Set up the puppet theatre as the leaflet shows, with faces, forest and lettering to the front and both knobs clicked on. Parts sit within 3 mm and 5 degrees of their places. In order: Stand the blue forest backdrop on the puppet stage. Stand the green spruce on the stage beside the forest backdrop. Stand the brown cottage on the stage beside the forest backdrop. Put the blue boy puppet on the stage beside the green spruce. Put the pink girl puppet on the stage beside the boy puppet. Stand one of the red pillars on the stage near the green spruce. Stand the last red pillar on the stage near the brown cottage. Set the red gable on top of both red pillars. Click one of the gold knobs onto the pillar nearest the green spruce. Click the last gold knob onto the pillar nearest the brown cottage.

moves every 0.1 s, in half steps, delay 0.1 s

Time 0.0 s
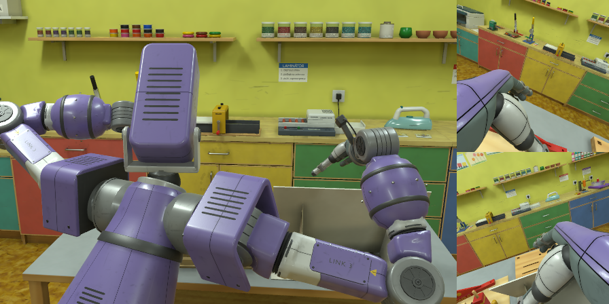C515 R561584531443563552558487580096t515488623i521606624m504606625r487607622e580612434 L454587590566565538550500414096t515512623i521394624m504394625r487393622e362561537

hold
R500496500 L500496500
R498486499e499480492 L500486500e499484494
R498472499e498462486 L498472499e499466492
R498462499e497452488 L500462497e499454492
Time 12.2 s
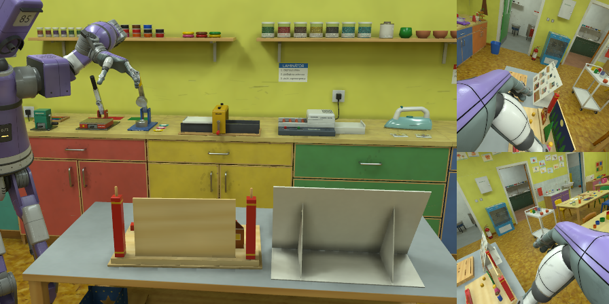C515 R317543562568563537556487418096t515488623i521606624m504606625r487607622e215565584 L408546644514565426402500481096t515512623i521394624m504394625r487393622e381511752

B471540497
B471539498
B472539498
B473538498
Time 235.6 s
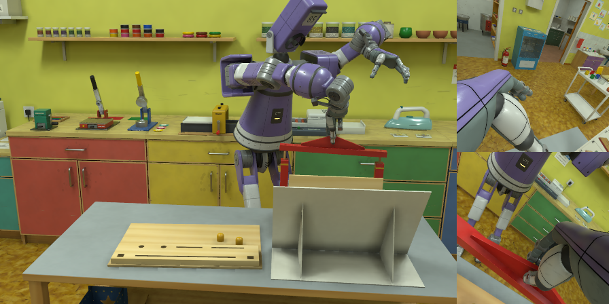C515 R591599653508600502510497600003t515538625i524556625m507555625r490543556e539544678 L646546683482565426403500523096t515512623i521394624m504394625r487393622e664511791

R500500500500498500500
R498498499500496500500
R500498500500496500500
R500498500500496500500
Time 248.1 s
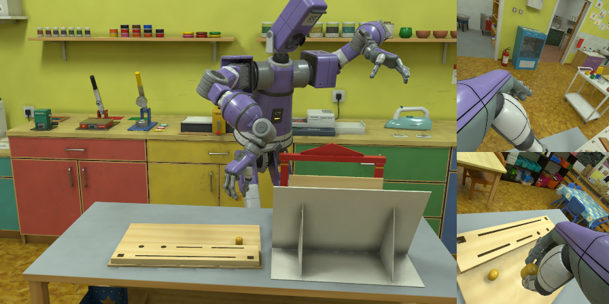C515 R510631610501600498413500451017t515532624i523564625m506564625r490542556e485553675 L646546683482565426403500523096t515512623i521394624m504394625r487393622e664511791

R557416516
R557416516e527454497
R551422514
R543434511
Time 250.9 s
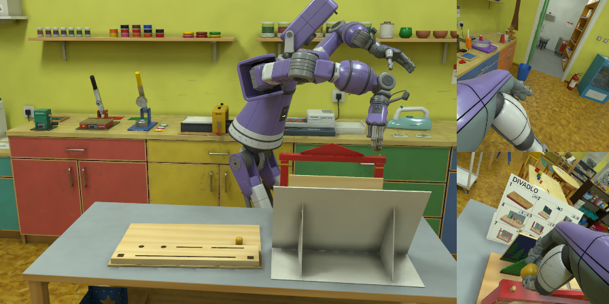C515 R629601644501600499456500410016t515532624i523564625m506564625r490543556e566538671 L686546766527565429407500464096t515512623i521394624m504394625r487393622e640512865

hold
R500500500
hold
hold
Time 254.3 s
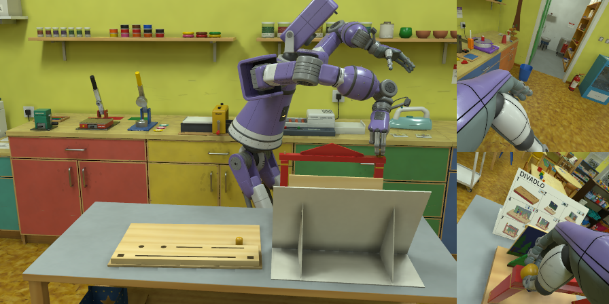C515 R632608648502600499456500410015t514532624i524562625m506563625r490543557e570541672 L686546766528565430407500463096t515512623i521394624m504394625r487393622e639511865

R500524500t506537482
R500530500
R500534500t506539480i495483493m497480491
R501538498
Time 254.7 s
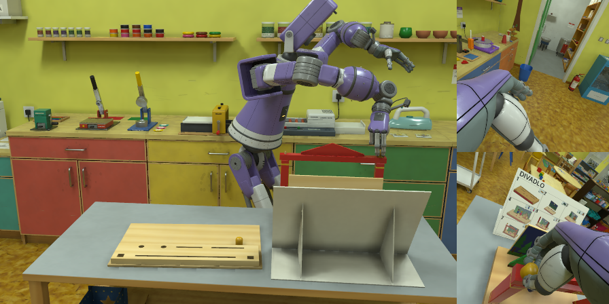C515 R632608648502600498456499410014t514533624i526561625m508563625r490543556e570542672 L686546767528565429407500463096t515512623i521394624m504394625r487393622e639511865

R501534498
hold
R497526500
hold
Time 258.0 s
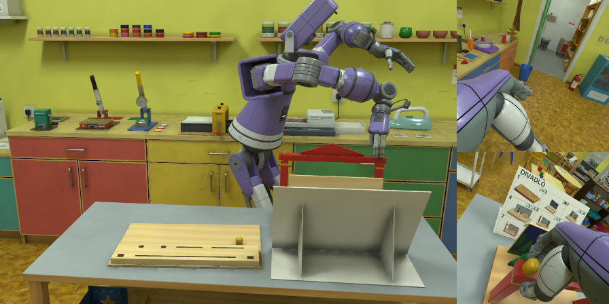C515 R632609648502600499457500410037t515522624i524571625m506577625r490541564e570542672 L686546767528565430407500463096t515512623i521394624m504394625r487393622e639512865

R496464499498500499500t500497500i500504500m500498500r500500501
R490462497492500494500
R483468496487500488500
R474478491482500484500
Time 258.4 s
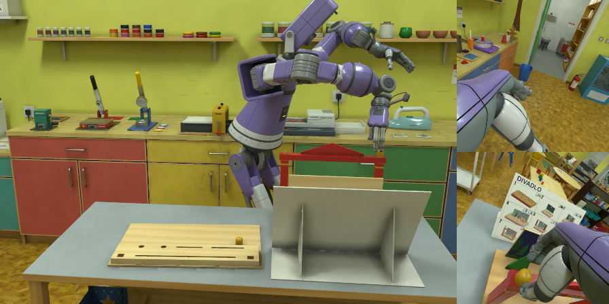C515 R631602648504600496457498410040t515520624i523574625m506576625r490540566e567539671 L686546767528565430407500463096t515512623i521394624m504394625r487393622e639512865

R468488487477500481500
R465496487475500480500
R464498489474502479500
R467500488474502481500e458502490
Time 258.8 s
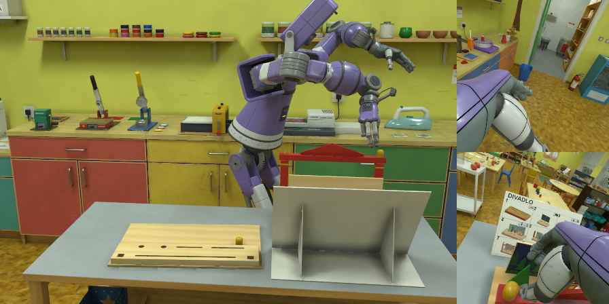C515 R625599645518596480456490411041t515519624i524575625m506576625r490540566e556537668 L686546766528565430407500463096t515512623i521394624m504394625r487393622e639512865

R471500489478500482500e463498493
R477500494483500486500e472502495
R483500496489500492500
R492502497493500495500
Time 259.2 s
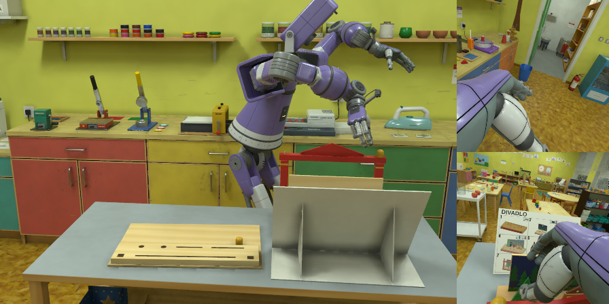C515 R619598642531588464454481413041t515519624i524575625m506576625r490540566e548537666 L686546767528565430407500463096t515512623i521394624m504394625r487393622e639512865

hold
R500500500
hold
B500500499
B501498493
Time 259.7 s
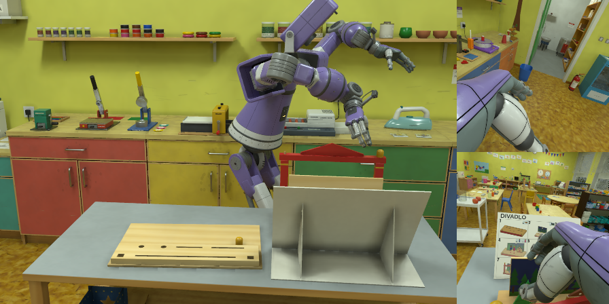C515 R618598641533586462453480414041t515519624i524575625m506576625r490540566e546538666 L686546767528565430407500463096t515512623i521394624m504394625r487393622e639512865

B504496482
B506493468
B509491455
B510488446
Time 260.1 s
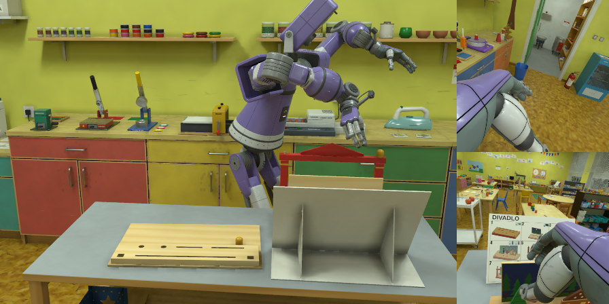C515 R613598638531586461450480416041t515519624i524575625m506576625r490540566e540538664 L685546761525565428406500467096t515512623i521394624m504394625r487393622e643512858

B512486437
B513485431
B513484427
B513484427
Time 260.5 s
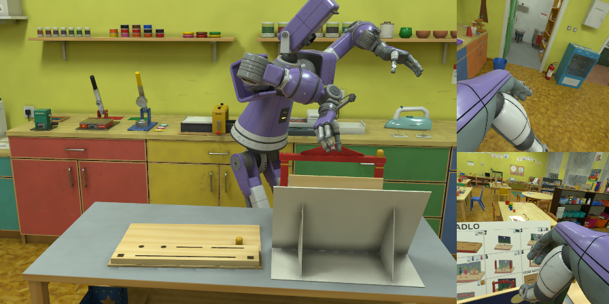C515 R581598620523586455434480428041t515519624i524575625m506576625r490540566e517538661 L677546726510565425401500487096t515512623i521394624m504394625r487393622e655511832

B513484427
B513485431
B512486436
B510489446
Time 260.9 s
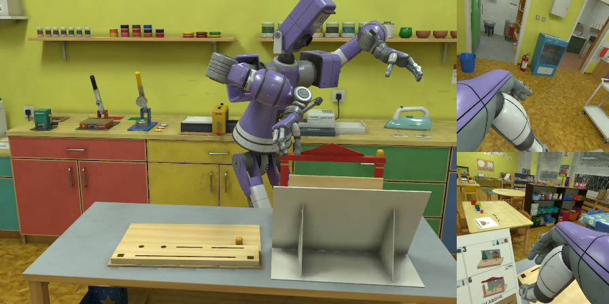C515 R544598609512587451420480444041t515519624i524575625m506576625r490540566e490538663 L660546691493565425400500509096t515512623i521394624m504394625r487393622e663511800

B508491456
B506493467
B504495479
hold
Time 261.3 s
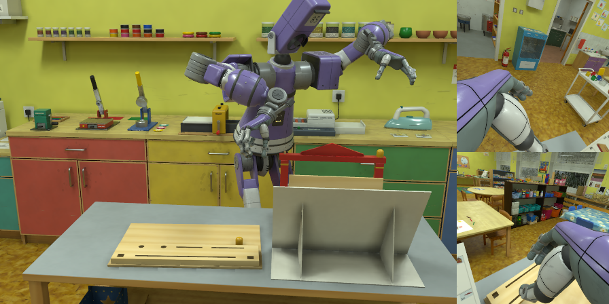C515 R519598607505587450412480456041t515519624i524575625m506576625r490540566e474538667 L646546671483565426403500523096t515512623i521394624m504394625r487393622e664511778

hold
hold
hold
hold
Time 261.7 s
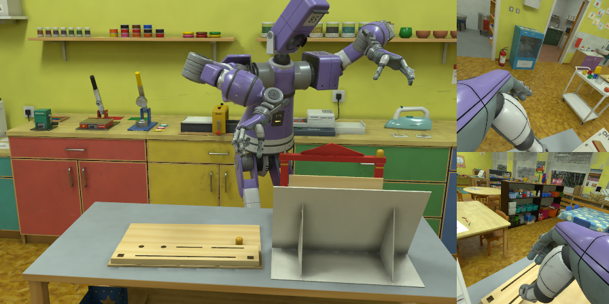C515 R517598607505587450412480457041t515519624i524575625m506576625r490540566e472538668 L645546669482565426403500524096t515512623i521394624m504394625r487393622e664512777

R498504499
R498518496504500501500
R495538494510502500500
R489566487517502500500
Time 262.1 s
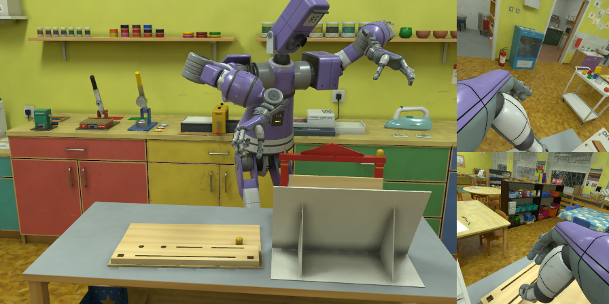C515 R517600606504587451412480457041t515519624i524575625m506576625r490540566e473538668 L645546669482565426403500524096t515512623i521394624m504394625r487393622e664512777

R486590482522504501500
R482602480524504500500
R485604480527504500500
R484606481527504500500
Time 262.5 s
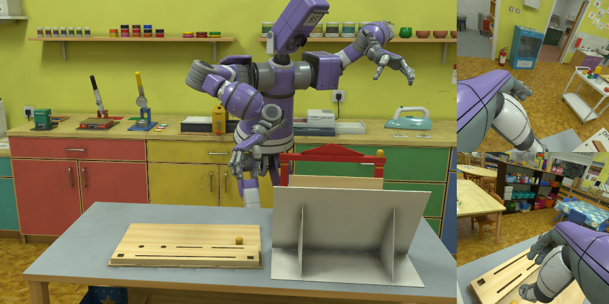C515 R514618603503594465411487457041t515519624i524575625m506576625r490540566e476546665 L645546669482565427403500524096t515512623i521394624m504394625r487393622e664512777

R484604481524504500500
R482604480524504500500e545552485
R484600481524502500500e551554487
R487592483522502501500
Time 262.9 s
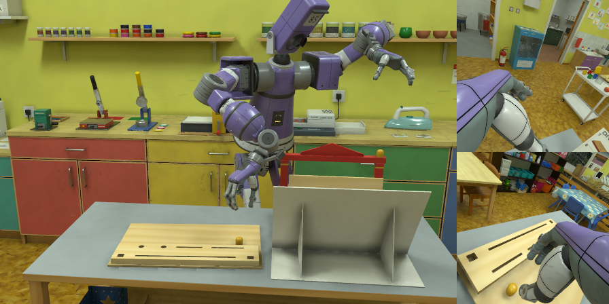C515 R510641600501599485409495458041t515519624i524575625m506576625r490540566e485557661 L645546669482565426403500524096t515512623i521394624m504394625r487393622e664511777

R489578487517502500500
R493552493
R497532498
R500512500500500500500
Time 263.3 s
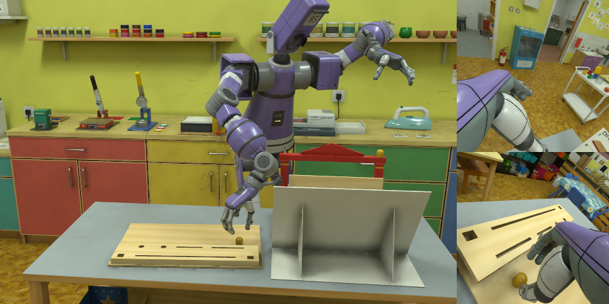C515 R508657597501600498409500459041t515519624i524575625m506576625r490540566e494569660 L645546669482565427403500524096t515512623i521394624m504394625r487393622e664511777

hold
hold
R500508500
R500518500
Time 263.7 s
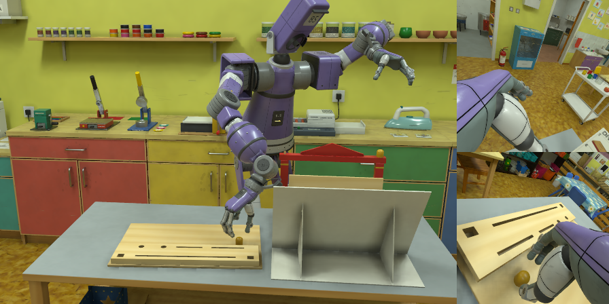C515 R508660597501600498409500459041t515519624i524575625m506576625r490540566e495570660 L645546669482565426403500524096t515512623i521394624m504394625r487393622e664511777

R500526500
R500528500
R502522501
R500514500
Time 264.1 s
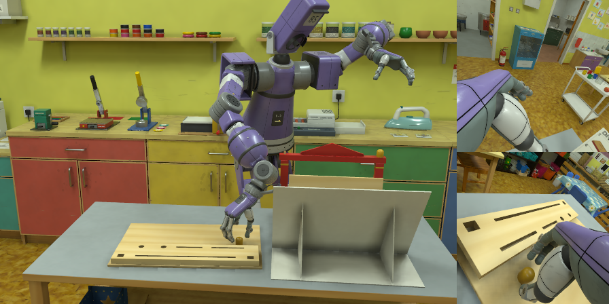C515 R508665597501600498409500459041t515519624i524575625m506576625r490540566e497574661 L645546669482565427403500524096t515512623i521394624m504394625r487393622e664511777

R500508500
hold
hold
hold
hold
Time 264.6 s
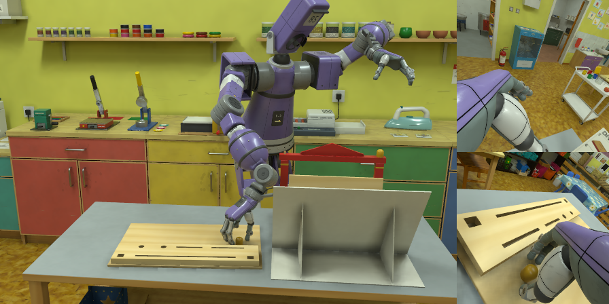C515 R508667597501600498409500459041t515519624i524575625m506576625r490540566e498575661 L645546669482565426403500524096t515512623i521394624m504394625r487393622e664511777

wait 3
Rt500505500i500495500m500495500
hold
Ri500495500m500495500
Rt500504500i500495500m500495500
Ri500495500m500495500
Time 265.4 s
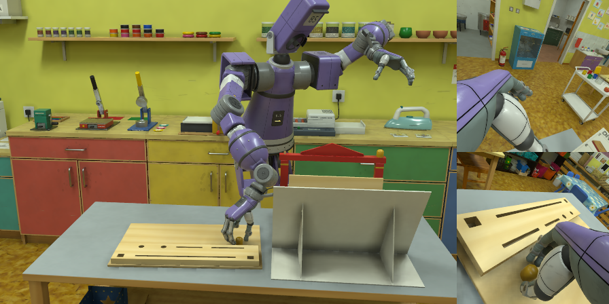C515 R508667597501600498409500459032t515524624i524570625m506571625r490540566e498575661 L645546669482565426403500524096t515512623i521394624m504394625r487393622e664511777

Rt500503500i500495500m500495500
Rt500503500i500495500m500495500
Rt500504500i500495500m500495500
Ri500495500m500495500
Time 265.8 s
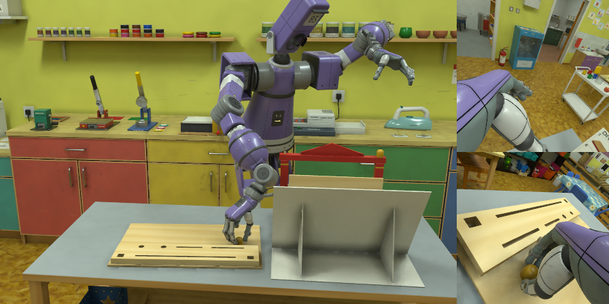C515 R508667597501600498409500459022t515527624i524564626m506564626r490540566e498575661 L645546669482565426403500524096t515512623i521394624m504394625r487393622e664511777

Rt500504500i500494500m500495500
Rt500502499i500498499m500499499
Rt501508498i499497499m500497498r500500498
Rt501514496i499496498m500495497r500500497
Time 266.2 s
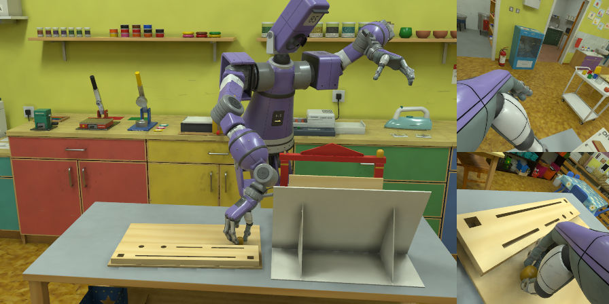C515 R508667597501600498409500459019t515527624i524560626m506562626r490540566e498575661 L645546669482565426403500524096t515512623i521394624m504394625r487393622e664511777

R501500498t501515496i499494498m500494497
R501496498i499493497m500493497r500500497
R500488500r500500497
R500474503i499493498
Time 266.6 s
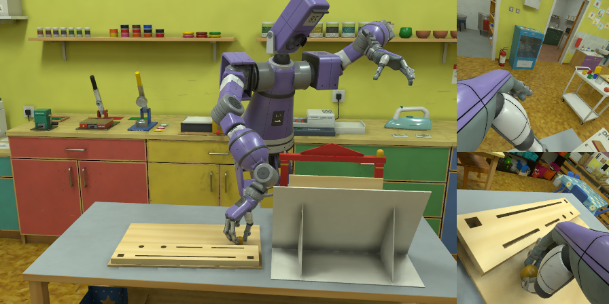C515 R508667597501600498409500459017t515529624i524560625m506562625r490540562e499575661 L645546669482565427403500524096t515512623i521394624m504394625r487393622e664511777

R503458507r500500497
R506444516500498500500
R515430530502496501500
R523424546502492501500r500501497
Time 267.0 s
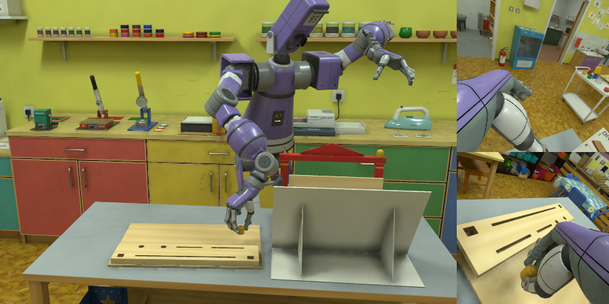C515 R509656600501600498409500458017t515529624i524560625m506562625r490540559e493568660 L645546669482565426403500524096t515512623i521394624m504394625r487393622e664511777

R530422558500490500500
R532424565500490500500
R532428565502490501500r500501499
R527442551503490500500e484460506
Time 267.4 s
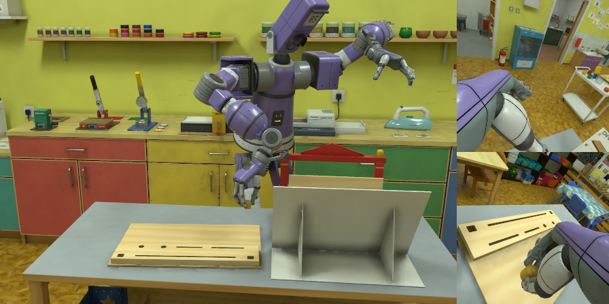C515 R516639613501600497413499451016t515529624i524560625m506562625r490541557e484555662 L645546669482565426403500524096t515512623i521394624m504394625r487393622e664511777

R520456537503494500500
R513474524r500501499
R506490509502498501500
hold
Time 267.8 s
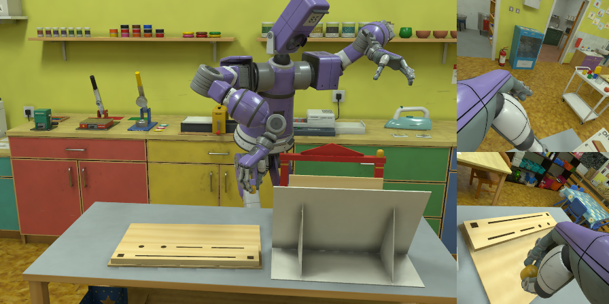C515 R519631620501600498415500448016t515529624i524560625m506562625r490542556e481549663 L645546669482565427403500524096t515512623i521394624m504394625r487393622e664512777

R500500500
hold
R505494506
R514486515500496500500
R526472529500490500500
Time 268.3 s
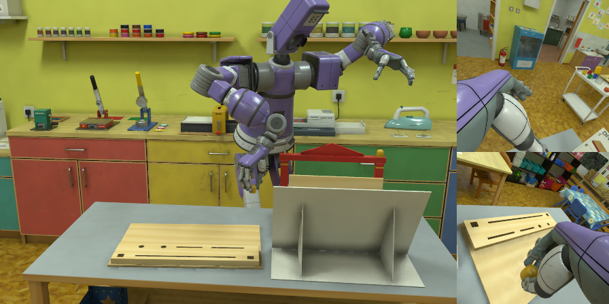C515 R519631620500600498415499447016t515529624i524560625m506562625r490543555e481548663 L645546669482565426403500524096t515512623i521394624m504394625r487393622e664512777

R539456545501486498500
R549446559501484498500
R552442564500482500500
R557438565500480500500
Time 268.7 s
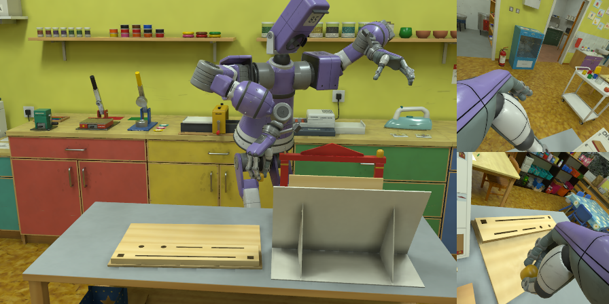C515 R528622630501600498421500439016t515529624i524560625m506562625r490543555e481544663 L645546669482565426403500524096t515512623i521394624m504394625r487393622e664512777

R557438565502480501500
R557438565502480501500t502514496m499494498e536458498
R557438565502480501500e537454500
R552446562501482498500e542452503
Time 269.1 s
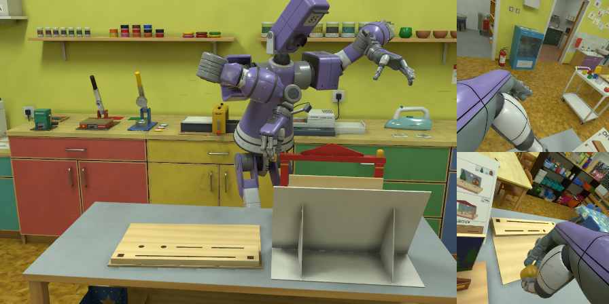C515 R540608645501600498431500428016t515529624i524560625m506562625r490543555e487536663 L645546669482565427403500524096t515512623i521394624m504394625r487393622e664512777

R543462553501486498500e543448509
R532484538502490501500
R518506520502494501500
R509520509
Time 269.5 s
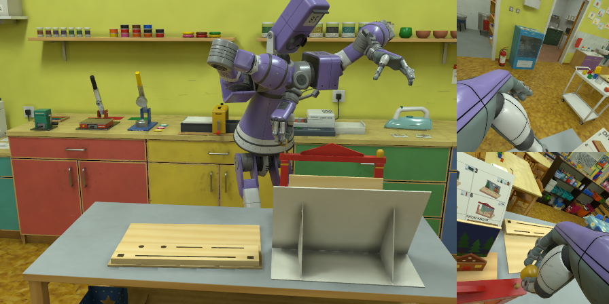C515 R548600655502600498439499421016t515530624i524560625m506561625r490543555e495526664 L645546669482565427403500524096t515512623i521394624m504394625r487393622e664511777

R503520502
R500514500
hold
hold
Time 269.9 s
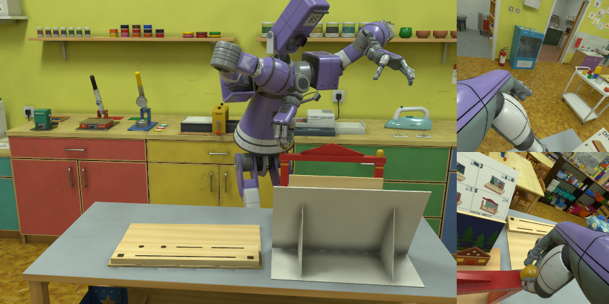C515 R550604657501600499440500420016t515530624i524560625m506561625r490543555e498528663 L645546669482565427403500524096t515512623i521394624m504394625r487393622e664512777

hold
R500502500
R500504500
R500506500
R500508500
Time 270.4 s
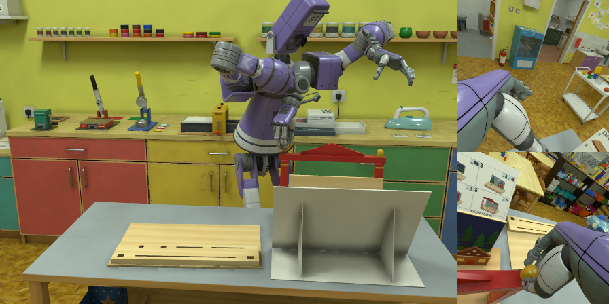C515 R550604657502600499440500420016t515530624i524560625m506561625r490543555e498529663 L645546669482565426403500524096t515512623i521394624m504394625r487393622e664512777

R500510500
R500508500
R500506500
R500506500
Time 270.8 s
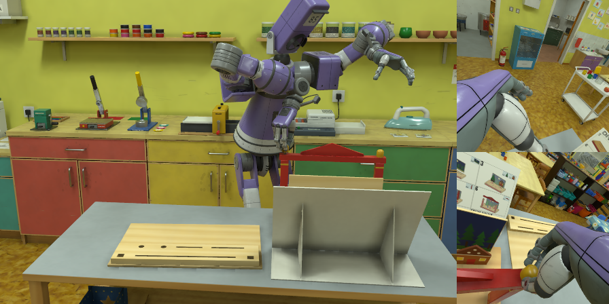C515 R550606657501600499440500420016t515530624i524560625m506561625r490543555e498530662 L645546669482565427403500524096t515512623i521394624m504394625r487393622e664512777

hold
Ri498492497
hold
hold
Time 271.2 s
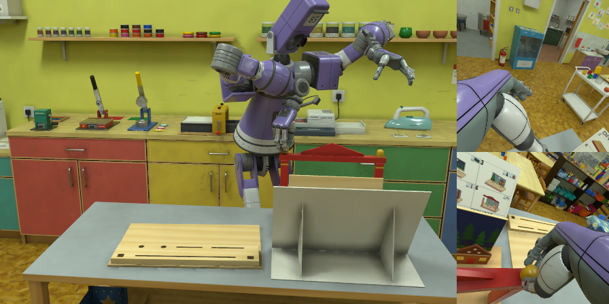C515 R550607657501600499440500420016t515530624i524560625m506561625r490543555e498530662 L645546669482565426403500524096t515512623i521394624m504394625r487393622e664512777

R500500500t502523492i498488496m500489496r500500501
R500504500t504535484i497481492m500483492
R500508500t504538482i496480491m500482491
R500512500i496479491m499482491
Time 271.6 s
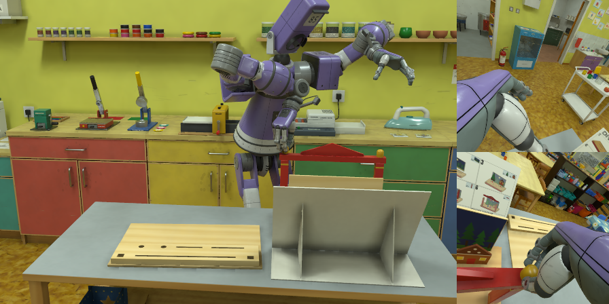C515 R550607657501600499440500420015t515531624i525560625m506561625r490543556e498530662 L645546669482565426403500524096t515512623i521394624m504394625r487393622e664512777

R500514500
R500520500t505538482
R500526500i493484492m500480490
R497530500t506535483i492488494m501480490
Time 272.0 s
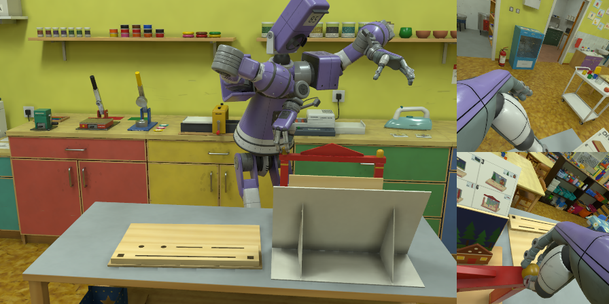C515 R550608657502600498440499420010t514533623i528553623m504562625r490543556e499531662 L645546670482565426403500524096t515512623i521394624m504394625r487393622e664511777

R497532500
R496530502
R494530501
hold
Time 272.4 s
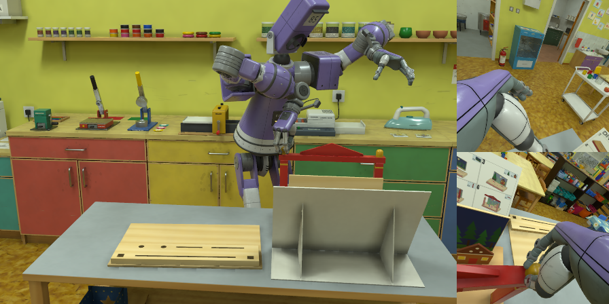C515 R551610657502600497440499420010t514534623i524554623m502563624r490543556e499532661 L645546670482565426403500524096t515512623i521394624m504394625r487393622e664511777

hold
hold
hold
R493522503t504528488i497490496m504483494r500500499
R495516504t503524491i498493497m504485495
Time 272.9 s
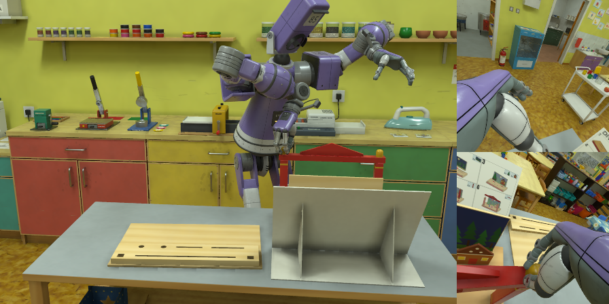C515 R551610657502600497440499420010t515534623i523554623m502563624r490543556e499532661 L645546670482565426403500524096t515512623i521394624m504394625r487393622e664512777

R496508502t503520493i498494498m503486496
R496498502t502518494i499495499m501487496
R496494502t502516495i499496499m501488496
R499492502t502515496i499497499
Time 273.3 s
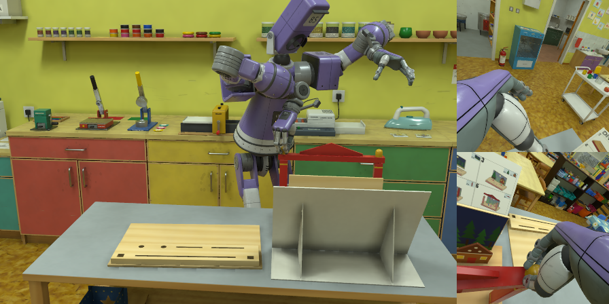C515 R550609657501600499440500420011t515533623i524554624m505564626r490543555e499532661 L645546669482565427403500524096t515512623i521394624m504394625r487393622e664512777

R500492500t501514496
Rt501509498i499500500m500490497
Rt500509497
Rt498507498i500502501
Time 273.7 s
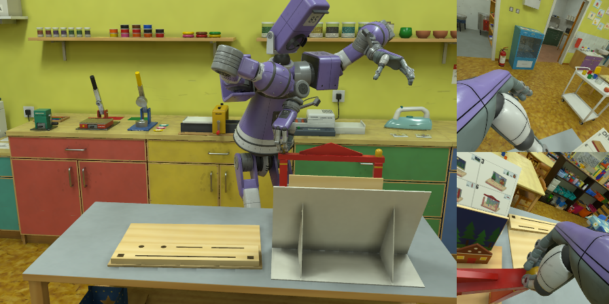C515 R550608657501600499440500420010t517533624i523553623m507563626r490543555e499531662 L645546669482565426403500524096t515512623i521394624m504394625r487393622e664512777

Rt498505499i500502501m499493497
Rt498503499i500503501r500500501
Ri500502500m500494497
Rr500500502
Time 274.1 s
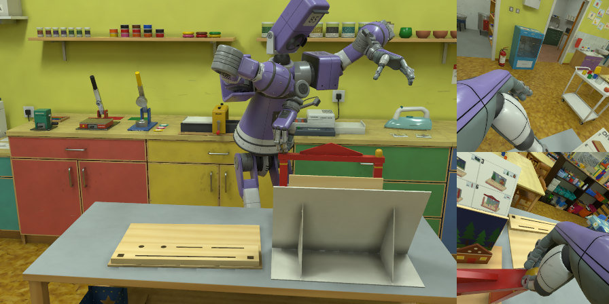C515 R550608657502600499440500420013t517531624i523556625m506562626r490543556e498531662 L645546669482565426403500524096t515512623i521394624m504394625r487393622e664512777

R500504500m500495498
hold
R499504502t499504499m500497499
Rt500501500m500499500
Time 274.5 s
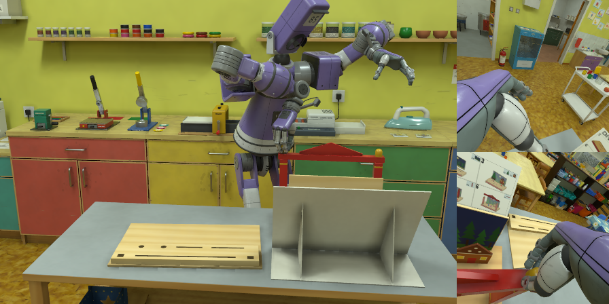C515 R550608657502600499440500420014t516531624i523557624m506562626r490543557e499532662 L645546669482565426403500524096t515512623i521394624m504394625r487393622e664512777

Rt500499500i500501500m500501500r500500499
Rt500498500i500502500m500501500
Rt500498500i500503500m500502500
Rt500497500i500503500m500503500
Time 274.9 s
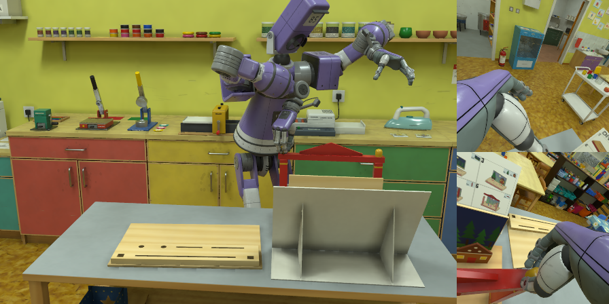C515 R550609657501600499440500420017t517529624i523558624m507564626r490543557e499532662 L645546669482565426403500524096t515512623i521394624m504394625r487393622e664512777

Rt499493500i500509501m500507500r500499502
Ri500511501m500507499r500499505
Ri501509501r500497507
Rt499499500r500498506
